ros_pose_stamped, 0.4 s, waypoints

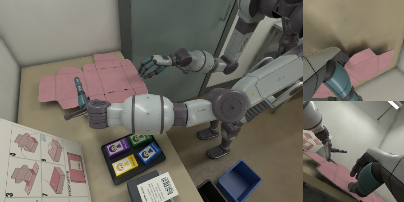R 681 -140 859, 77 7 -64, 63 6 77, 18, tips 22 41 153, 30 78 154, 6 79 154. L 1008 -47 895, 24 -96 12, -3 12 99, 119, tips 22 14 152, 30 -131 153, 6 -130 155. Base. Camera 892 565 1474, -24 -62 -75, -96 28 7
right_pose: {position: {x: 0.6810, y: -0.1395, z: 0.8594}, orientation: {x: 0.610, y: 0.668, z: 0.314, w: 0.290}}
right_gripper: {position: 0.0175}
right_thumb: {thumb_x: 0.0215, thumb_y: 0.0407, thumb_z: 0.1528}
right_index: {index_x: 0.0297, index_y: 0.0781, index_z: 0.1542}
right_middle: {middle_x: 0.0059, middle_y: 0.0793, middle_z: 0.1540}
left_pose: {position: {x: 1.0077, y: -0.0469, z: 0.8952}, orientation: {x: 0.657, y: 0.079, z: 0.090, w: 0.744}}
left_gripper: {position: 0.1190}
left_thumb: {thumb_x: 0.0215, thumb_y: 0.0141, thumb_z: 0.1518}
left_index: {index_x: 0.0297, index_y: -0.1307, index_z: 0.1532}
left_middle: {middle_x: 0.0059, middle_y: -0.1301, middle_z: 0.1545}
base: {forward: 0.0000, left: 0.0000, turn_left: 0.000}

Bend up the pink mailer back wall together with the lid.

right_pose: {position: {x: 0.7377, y: -0.1138, z: 0.8570}, orientation: {x: 0.608, y: 0.664, z: 0.322, w: 0.293}}
right_gripper: {position: 0.0101}
right_thumb: {thumb_x: 0.0215, thumb_y: 0.0428, thumb_z: 0.1532}
right_index: {index_x: 0.0297, index_y: 0.0729, index_z: 0.1543}
right_middle: {middle_x: 0.0060, middle_y: 0.0752, middle_z: 0.1541}
left_pose: {position: {x: 1.0082, y: -0.0466, z: 0.8933}, orientation: {x: 0.655, y: 0.078, z: 0.091, w: 0.746}}
left_thumb: {thumb_x: 0.0216, thumb_y: 0.0142, thumb_z: 0.1519}
left_index: {index_x: 0.0297, index_y: -0.1288, index_z: 0.1541}
left_middle: {middle_x: 0.0058, middle_y: -0.1318, middle_z: 0.1537}
base: {forward: 0.0000, left: -0.0001, turn_left: 0.000}
